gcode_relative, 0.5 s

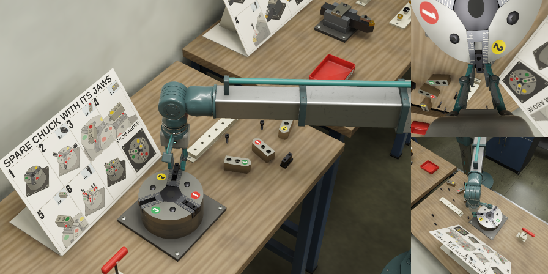R 517 -713 102, 1 0 -100, 50 -87 0, 20. Base. Camera 1376 56 1390, -55 -43 -72, -61 79 -1

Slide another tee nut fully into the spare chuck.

G91 G1 X-15.2 Y-8.2 Z0.0
